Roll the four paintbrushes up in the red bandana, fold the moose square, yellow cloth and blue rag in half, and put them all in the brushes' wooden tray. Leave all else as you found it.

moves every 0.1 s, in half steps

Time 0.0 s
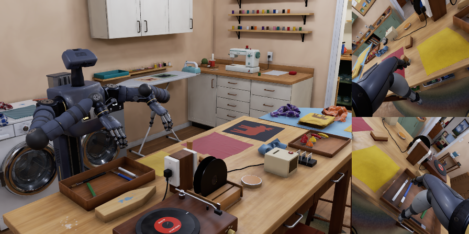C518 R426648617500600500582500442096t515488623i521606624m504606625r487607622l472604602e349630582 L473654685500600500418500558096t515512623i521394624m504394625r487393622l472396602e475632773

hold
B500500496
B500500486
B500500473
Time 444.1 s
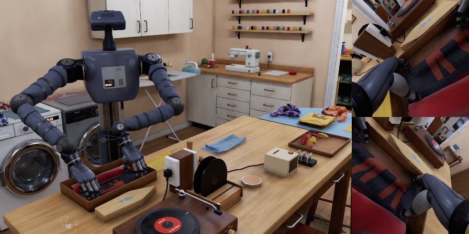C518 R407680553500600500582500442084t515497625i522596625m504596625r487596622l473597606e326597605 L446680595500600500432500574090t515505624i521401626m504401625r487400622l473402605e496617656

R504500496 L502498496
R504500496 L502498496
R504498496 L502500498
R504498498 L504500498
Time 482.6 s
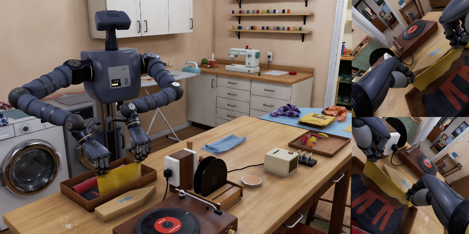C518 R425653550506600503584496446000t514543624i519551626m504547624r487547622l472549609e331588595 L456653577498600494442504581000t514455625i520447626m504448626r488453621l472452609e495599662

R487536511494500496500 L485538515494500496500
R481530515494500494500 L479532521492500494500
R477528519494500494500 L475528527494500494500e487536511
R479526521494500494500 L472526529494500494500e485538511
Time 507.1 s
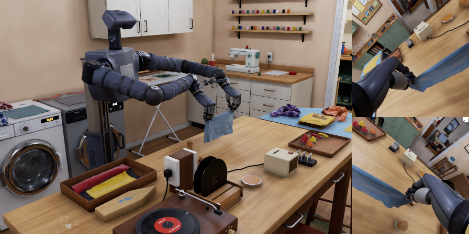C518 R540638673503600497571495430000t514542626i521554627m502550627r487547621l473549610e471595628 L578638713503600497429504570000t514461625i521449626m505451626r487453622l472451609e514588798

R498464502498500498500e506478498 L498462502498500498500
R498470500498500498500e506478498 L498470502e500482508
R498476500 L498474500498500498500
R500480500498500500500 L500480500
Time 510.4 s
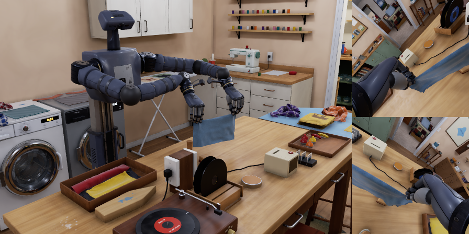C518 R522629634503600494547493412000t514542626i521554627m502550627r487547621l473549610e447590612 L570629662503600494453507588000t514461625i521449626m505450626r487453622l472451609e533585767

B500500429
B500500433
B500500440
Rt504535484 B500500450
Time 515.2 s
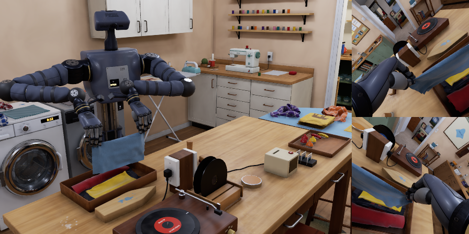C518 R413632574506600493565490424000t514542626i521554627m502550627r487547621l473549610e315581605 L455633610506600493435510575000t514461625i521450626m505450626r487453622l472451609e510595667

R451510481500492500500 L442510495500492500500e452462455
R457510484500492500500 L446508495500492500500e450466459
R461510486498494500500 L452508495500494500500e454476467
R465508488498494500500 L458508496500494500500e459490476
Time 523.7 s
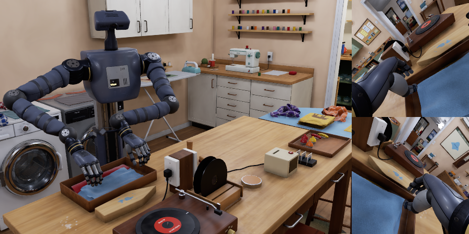C518 R415662548519597482570474434033t515523624i521571625m504571625r488571622l472573609e321592602 L454662588519597482430526566033t515477624i521429625m504430625r488429622l473427609e489617666

hold
R500500500 L498500502
hold
R500496502t500492500i500508500m500508500r500508500l501508500 L500496502t500509500i500491500m500491500r500491500l500491500
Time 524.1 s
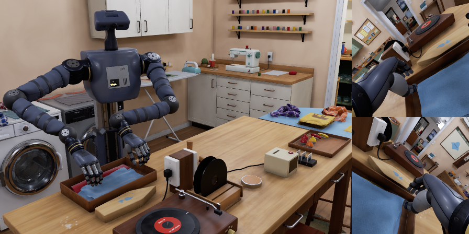C518 R415662548518597482570474434033t515523624i521571625m504571625r488571622l472573609e321591602 L454662589519597482430526567033t515477624i521429625m504429625r488429622l473427609e489617666

R498488502t500483500i500516500m500516500r500516500l500517500 L502488504t500517501i500483500m500483501r500487500l500483500
R494480502t500477500i500523500m500518501r500518501l500519499 L504478506500502502500t500524500i500477500m500481501r500479500l500481498
R490472503502502500500t500475499i500522500m500523500r500521500l500518495 L503472510502502502500t501522500i500477500m500477501r500477500l500482494
R486464503t500482498i500519498m500521499r500520499l500515493 L507464516502504502500t500519498i500484499m500480499r500482500l500488495
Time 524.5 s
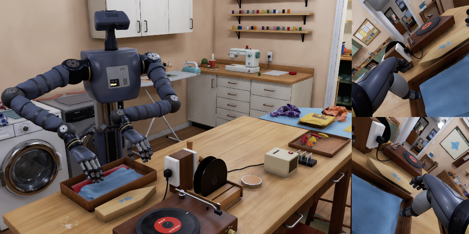C518 R414657549518597483570475433088t515495624i521599626m504597626r487596623l473596607e319589603 L454657590518597483431525568088t515505625i521400626m504403627r487403622l472403606e491616666

R480458505502502500500t500489498r500514499 L511458523502504502500r500490499l500492496
R472454506502504502500r500507499 L514456531504506502500i500496499m500494499r500493499l500496498
R464454506502506502500i500501500 L518456537504508502500l500497499e543482512
R456458506502508502500r500501500 L524460541504508502500
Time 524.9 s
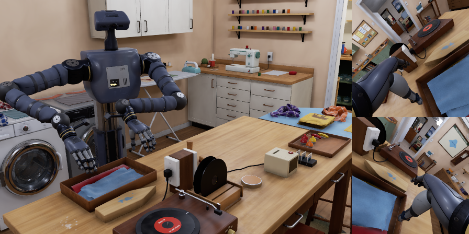C518 R406648550517597483567476430096t515488623i521606624m504606625r487606621l472603603e313583606 L458647598515598484434522572096t515512623i521395624m504394625r487393621l472397603e499613668

R450462505502508502500 L528466546504508502500
R446468503502508502500 L529470548504508504500
R446472503502506502500 L531472548504506502500l500501501
R444474503502508502500 L531476548504506502500l500501501
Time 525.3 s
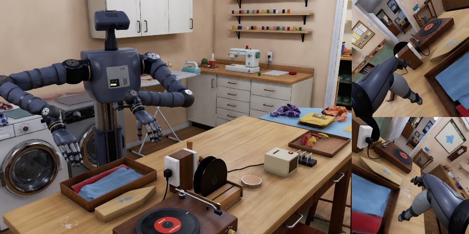C518 R394640550514598483564478426096t515488623i521606624m504606625r487607622l472603603e305578613 L464641608512598485438519576096t515512623i521395624m504394625r487393621l472396602e510611675

R442478503502508502500 L531480548502508502500l500499500e546488537
R440482503502508502500 L533482550502508502500l500499500e548486541
R442484503502508502500 L535484550504506502500e544488542
R444486501502508502500 L533488548504506502500
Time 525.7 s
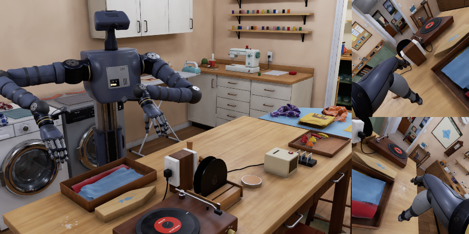C518 R381637551512598484559480422096t515488623i521606624m504606625r487607622l472603603e299573621 L471637619510599487442516579096t515512623i521395624m504394625r487393621l472396602e520609684

R446488499502508500500 L530492544504506500500
R452492499502506500500 L526494537502506500500
R458494500502506502500 L524496533502506502500
R464496500502506502500 L522498529
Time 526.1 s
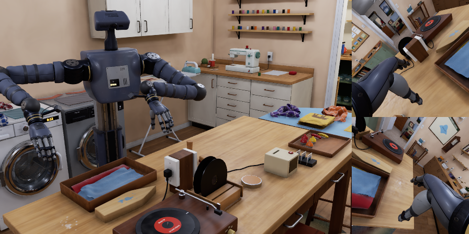C518 R371635551510598485555482418096t515488623i521606624m504606625r487607622l472603603e295570628 L477636628508599488445515582096t515512623i521395624m504394625r487393621l472396602e527608694

R470496500 L519498523502502500500
R476498501502502500500 L513498519502504500500
R482498501 L509498515
R488500499500502500500 L506500508
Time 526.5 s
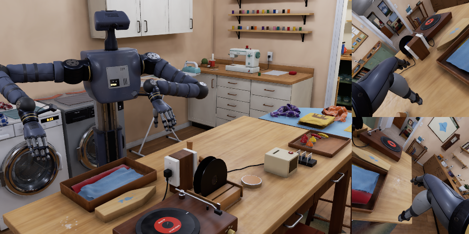C518 R366634551510598485554482417096t515488623i521606624m504606625r487607622l472603603e293568631 L480635632508599488447514583096t515512623i521395624m504394625r487393621l472396602e530607700

R496500500
L502500500
hold
hold
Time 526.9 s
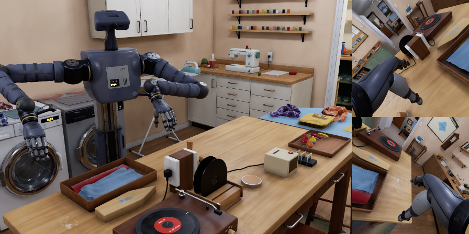C518 R366634551510598485553482417096t515488623i521606624m504606625r487607622l472603603e293568631 L480635632508599488447514583096t515512623i521395624m504394625r487393621l472396602e531607700

hold
hold
hold
hold
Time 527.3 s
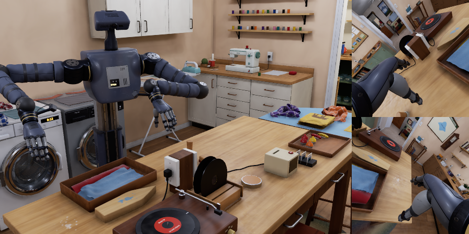C518 R366634551510598485553482417096t515488623i521606624m504606625r487607622l472603603e293568631 L480635632508599488447514583096t515512623i521395624m504394625r487393621l472396602e531607700

hold
hold
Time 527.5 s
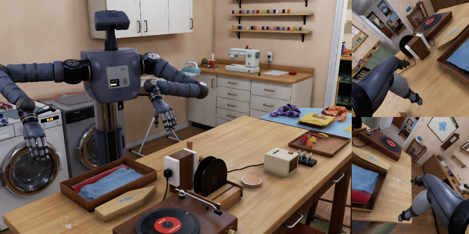C518 R366634551510598485553482417096t515488623i521606624m504606625r487607622l472603603e293568631 L480635632508599488447514583096t515512623i521395624m504394625r487393621l472396602e531607700

hold
hold
hold
hold
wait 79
done
